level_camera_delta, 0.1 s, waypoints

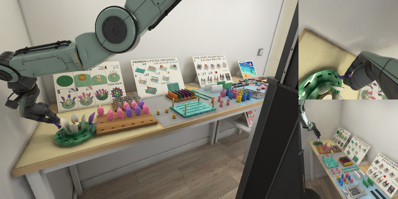R -417 284 525, 43 78 46, -90 40 18, 0, tips 20 45 148, 23 64 150, 8 54 76, -14 52 67. Base. Camera 357, -1 36 93, 100 2 0

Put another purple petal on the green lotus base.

R500502500t502510497i501491497m500500500r500499500 B499500500
